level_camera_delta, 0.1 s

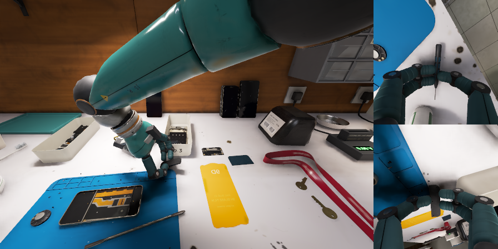R -52 278 286, 45 87 19, 7 -24 97, 12, tips 0 -16 130, 12 13 130, -12 13 131. L -376 291 95, 1 100 2, -64 2 -77, 2, tips 0 11 130, 12 -8 131, -12 -8 131. Base. Head -1 29. Camera 1047, 0 48 88, 100 0 0

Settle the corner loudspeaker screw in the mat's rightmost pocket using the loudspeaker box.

R500502500500500500488t500502499i500498499m500497498 L500500500500500500498t500496497i500505497m500503499 B500500500 E500499
